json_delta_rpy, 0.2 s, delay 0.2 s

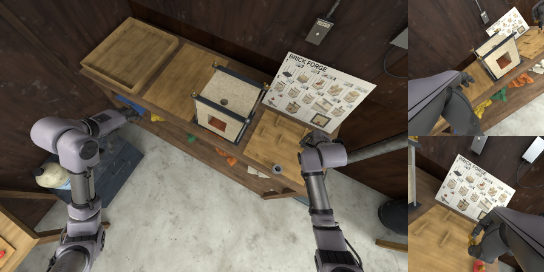R 477 -449 185, 7 7 -99, 82 -58 2, 4, tips 14 32 125, 21 57 125, 5 46 62, -12 43 56, -28 40 51. L 451 271 361, 0 0 -100, -86 50 0, 96, tips 15 25 117, 27 -118 116, 5 -119 117, -17 -119 114, -42 -113 95. Base. Head 0 68. Camera 216 0 934, 37 0 -93, 0 -100 0

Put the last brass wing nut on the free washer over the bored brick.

{"right": {"position": {"x": 12.8, "y": 29.8, "z": 23.9}, "rotation": {"roll": 0.2, "pitch": -0.1, "yaw": 8.4}, "grip": 0.00}}
